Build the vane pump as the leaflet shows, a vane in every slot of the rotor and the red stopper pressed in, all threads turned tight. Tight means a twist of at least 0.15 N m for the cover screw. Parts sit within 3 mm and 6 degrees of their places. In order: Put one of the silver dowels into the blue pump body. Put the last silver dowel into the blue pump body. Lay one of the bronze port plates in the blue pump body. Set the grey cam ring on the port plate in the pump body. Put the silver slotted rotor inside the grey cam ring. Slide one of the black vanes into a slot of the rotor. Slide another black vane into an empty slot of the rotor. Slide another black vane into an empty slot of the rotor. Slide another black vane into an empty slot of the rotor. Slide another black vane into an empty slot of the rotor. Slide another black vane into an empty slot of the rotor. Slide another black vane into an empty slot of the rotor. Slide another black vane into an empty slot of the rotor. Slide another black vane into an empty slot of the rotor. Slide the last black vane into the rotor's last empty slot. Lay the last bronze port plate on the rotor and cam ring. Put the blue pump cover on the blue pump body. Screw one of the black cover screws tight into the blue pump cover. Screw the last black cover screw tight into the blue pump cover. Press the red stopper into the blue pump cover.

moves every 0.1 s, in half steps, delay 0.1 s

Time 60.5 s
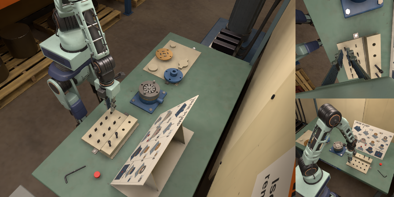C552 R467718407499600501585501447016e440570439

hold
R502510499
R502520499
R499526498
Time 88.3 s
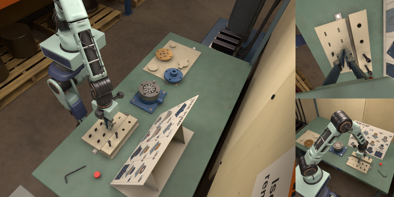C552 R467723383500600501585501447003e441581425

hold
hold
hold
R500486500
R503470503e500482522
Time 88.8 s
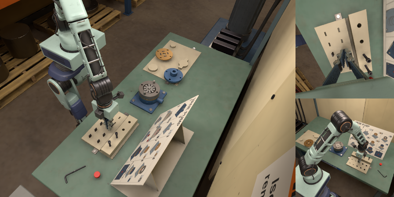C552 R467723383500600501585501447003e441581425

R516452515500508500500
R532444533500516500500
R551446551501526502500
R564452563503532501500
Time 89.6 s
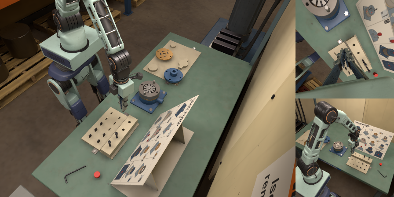C552 R486705401500600501563501423003e446569445

R576468572500538500500
R574468573502538499500
R574472573502538499500
R575476574502538499500
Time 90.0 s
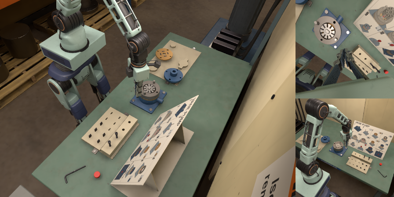C552 R504697419499600500535501406003e452567458

R568486568502534499500
R560498559499530498500
R543518541499522498500
R527534526502514499500
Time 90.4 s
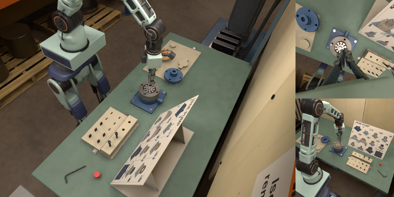C552 R517694431499600500514500401003e457568462

R512534508502506499500
R503524501
hold
R500504500
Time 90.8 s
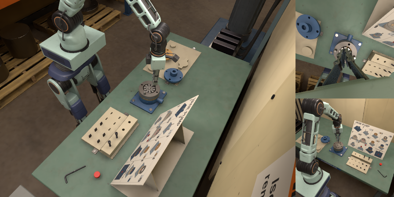C552 R520701435499600501507501400003e462571462

hold
R500500500
hold
hold
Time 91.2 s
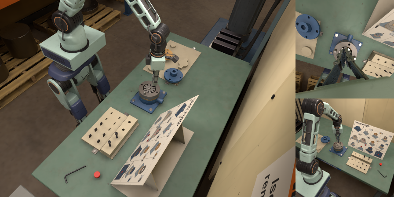C552 R520701434499600500508501400003e462571462

hold
R500506504
R499512509
R501518508
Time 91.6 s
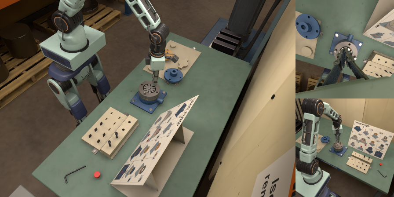C552 R520702435499600500508501400003e462571462

R499520503500502500500
R500522500
R500522500
R500520500
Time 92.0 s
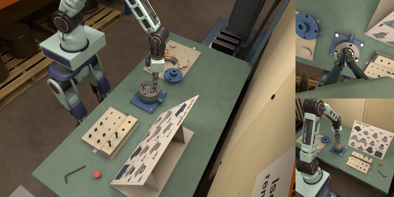C552 R520707436499600500507500400003e465573461

R500514500
R500508500
hold
hold
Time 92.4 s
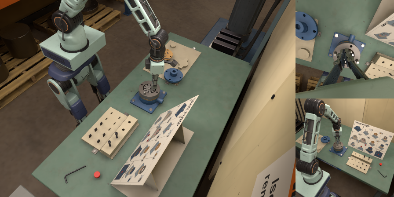C552 R520709436499600500507500400003e466574461

hold
R500500500500500500510
R500500500500500500507
hold
hold
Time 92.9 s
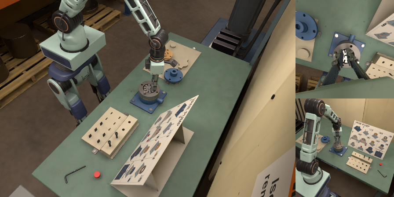C552 R520709436499600500507500400013e466574461

hold
hold
R500486500
R495470498500498500503
R480460486500492500500
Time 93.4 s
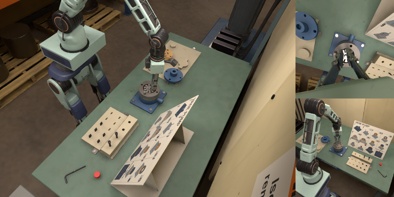C552 R520707436499600500507500400013e466574461

R462462472500484500500
R438474455500474500500
R421490442500466500500
R414502436500462500500
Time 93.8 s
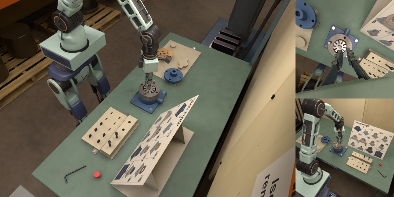C552 R510700428500600500522500402016e457569460

R412508435501462502500
R412512435501464502500
R412514437501464502500
R412514437498462501500
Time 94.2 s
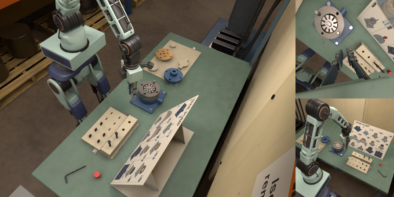C552 R491702415500600501548501412016e447566453

R412516435498462501500
R412516435498462501500e473504467
R415520438499464503500
R418526441499466503500
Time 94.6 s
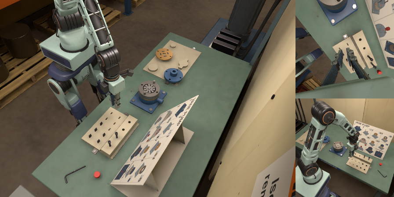C552 R472705401500600501571501429016e440567446

R426532444500468500500
R444538459500476500500
R465542475498484501500
R484536487
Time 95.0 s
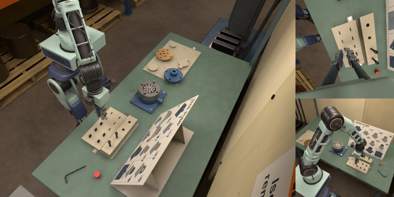C552 R457714390500600502584501447016e434572433

R496524495
R500512500
hold
hold
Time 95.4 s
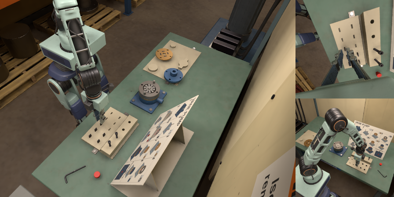C552 R456718390500600501585501447016e435573431

hold
hold
R500508500
R500518500
R502526499
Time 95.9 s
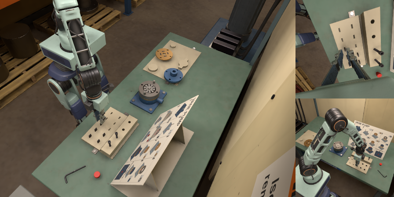C552 R456720390500600501585501447016e435574430

R502528499
R500518500
hold
hold
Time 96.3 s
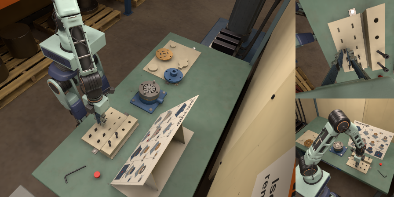C552 R457723390500600501585501447016e437577427

R500500500500500500484
hold
hold
hold
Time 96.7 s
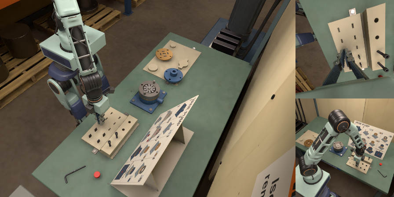C552 R456723390500600501585501447004e437577427

hold
hold
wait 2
R500486500
R503470503
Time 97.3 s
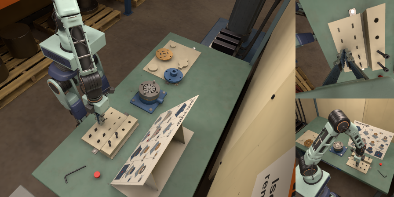C552 R457723390500600501585501447003e437577427

R516456515500508500500
R535450530500518500500
R554450546501528502500
R567456558503534501500
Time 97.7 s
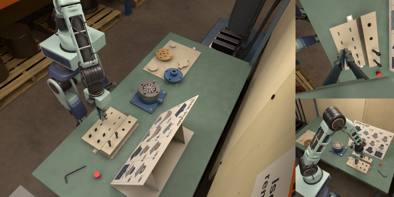C552 R462713394500600500579500439003e438570438

R570462561502536499500
R573466563502538499500
R573468563500538500500
R573470563500538500500
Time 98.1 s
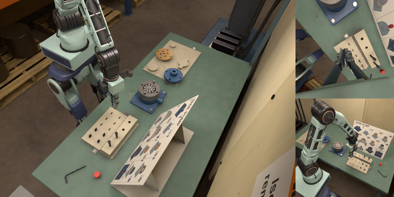C552 R477705407499600501559501420003e443566450

R571470563502538499500
R573470563501538497500
R572472561501536497500
R572476561502536499500
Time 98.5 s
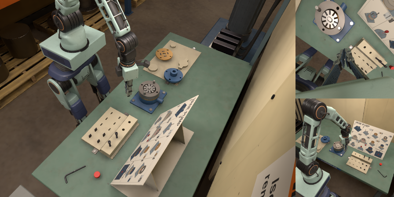C552 R493699421500600500535500406003e447564459

R563484555502534499500
R554496546502528499500
R540510534502522499500
R526522522500514500500
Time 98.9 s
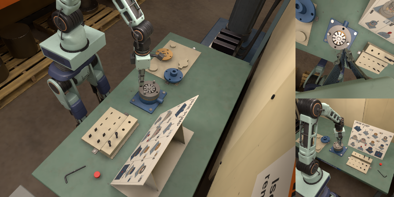C552 R506696432499600500512501401003e452565463

R512524510
R503520503499502498500
hold
R500504500
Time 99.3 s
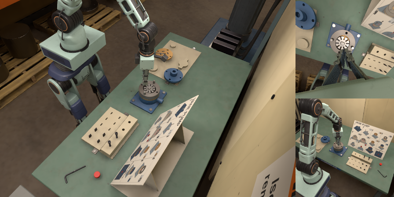C552 R508700434499600500507500400003e455567463

hold
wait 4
R501506504
R500512506
R500518506
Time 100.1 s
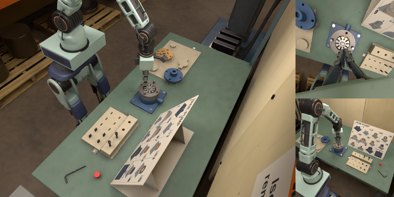C552 R508701434500600500507500400003e455567463

R499520503
R500524500
R500522500
R500518500
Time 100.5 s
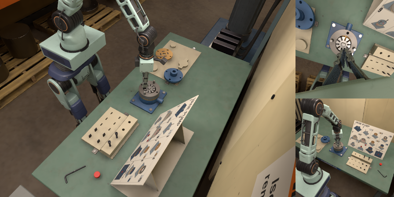C552 R508706435499600500507500400003e459569461

R500514500
hold
R500502500
hold
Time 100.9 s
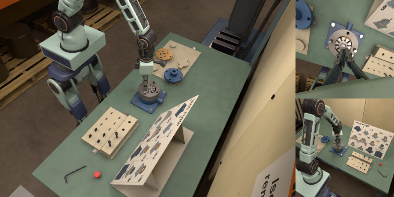C552 R508709435499600500507500400003e460570461

hold
R500500500500500500510
R500500500500500500507
hold
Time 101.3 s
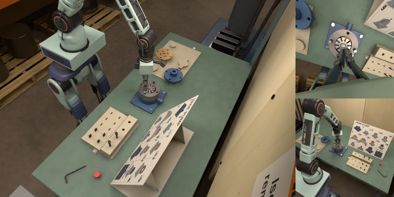C552 R508709435500600500507500400012e460570461

hold
hold
hold
R500486500
R497472497500498500500
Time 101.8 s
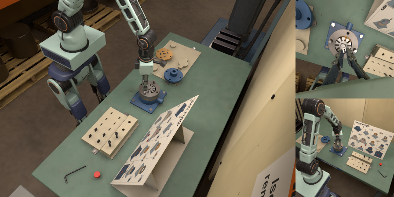C552 R508709435499600500507500400013e460570461

R485464482500492500503
R471466462500484500500
R456476440500474500500
R443488423500466500500
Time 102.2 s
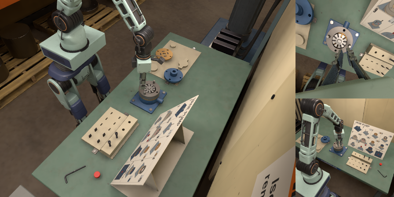C552 R502701427500600500519500402016e452566459

R437502417501462502500
R434508416501462502500e482506464
R437512417500464500500
R438514419498464501500
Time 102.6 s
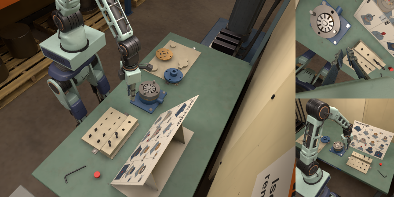C552 R489702409500600501545501411016e447567451

R437514417498462501500
R436516415498462501500
R437518417498464501500
R438520419498464501500
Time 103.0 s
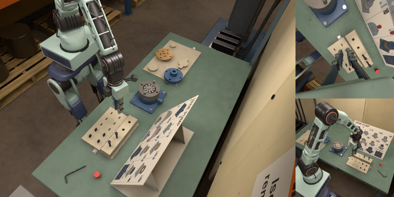C552 R475706391500600501568501427016e442570440

R441524422498464501500
R446530430500468500500
R460536449500478500500
R475540467498486501500
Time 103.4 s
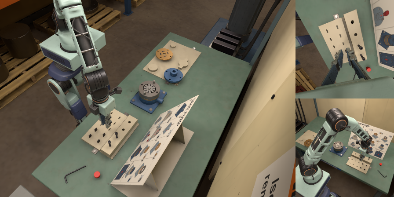C552 R464711378500600502582501443016e437575430

R490534485
R498524494498498501500
R500512500
hold
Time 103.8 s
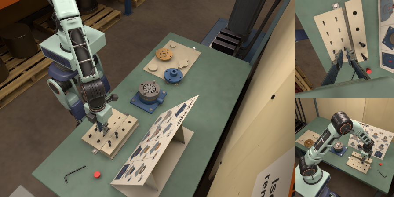C552 R462718375500600501585501447016e437580424

hold
hold
hold
R500508500
R500518500
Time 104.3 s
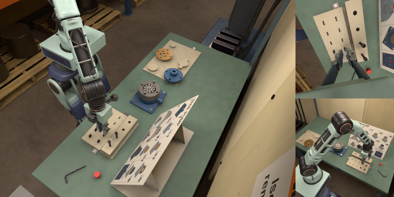C552 R462718375500600501585501447016e437580424

R500526500
R500526500
R500518500
hold
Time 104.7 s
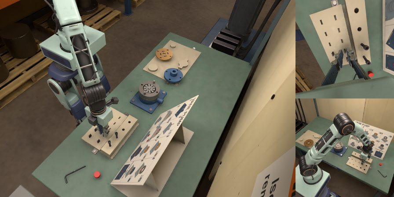C552 R462723375499600501585501447016e438582421

hold
R498500501500500500484
hold
R500500500
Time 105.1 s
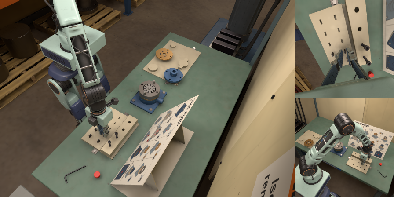C552 R462723375500600501585501447012e438583421

hold
hold
hold
hold
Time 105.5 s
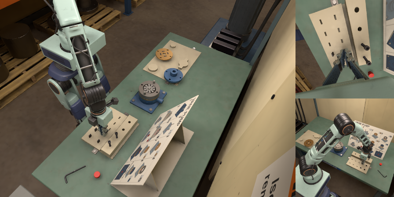C552 R462723375499600501585501447003e438583421

hold
R500486500
R503472503
R513460517500494500500
R525454533500486500500
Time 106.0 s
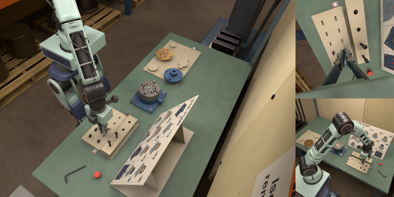C552 R462719375500600501585501448003e438581423

R541452553500478500500
R553456572500472500500
R560462580500468500500
R562468581503468501500
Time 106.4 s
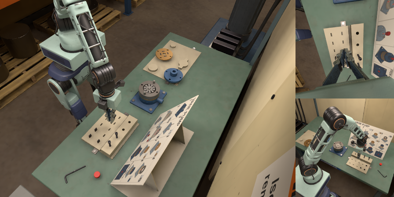C552 R472709388500600500593500464003e438573433

R562472581503466501500
R562474581502466499500
R561474582502468499500
R561472582502468499500
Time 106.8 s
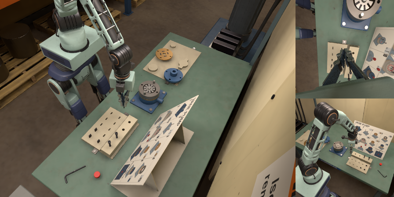C552 R486703406499600500599501488003e440568443

R562474581502468499500
R562474581500468500500
R563476583500466500500
R562478581502466499500
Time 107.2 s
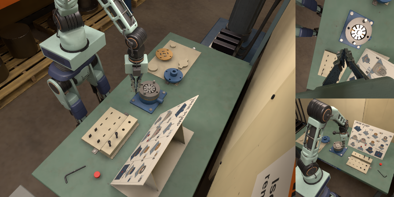C552 R499697423499600500599501513003e443566450

R558488576502470499500
R551500567502474499500e529506515
R537514548502480499500
R524526530500488500500
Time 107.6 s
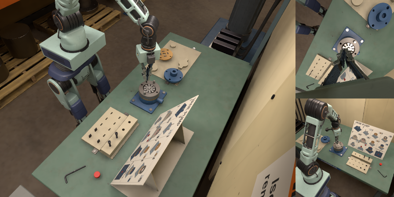C552 R512696440499600500593501536003e449567455

R511528511
R503522503501498497500
R498512501
R497502499500500500500
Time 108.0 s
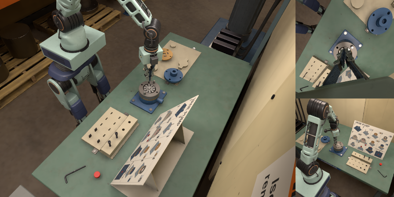C552 R513701441499600501593500538003e452568454

R500500500
hold
hold
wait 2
R497506497
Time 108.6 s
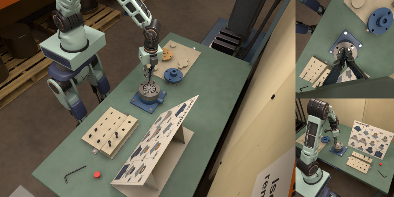C552 R513701441499600500593501538003e453569453

R492512496
R495518498
R497520499
R500522500
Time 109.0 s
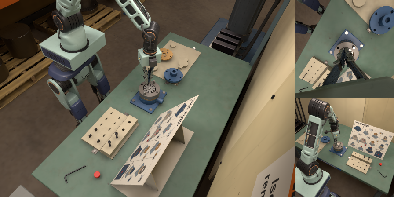C552 R512704441499600501593501538003e454570452

R500522500
R500520500
R500514500
R500508500
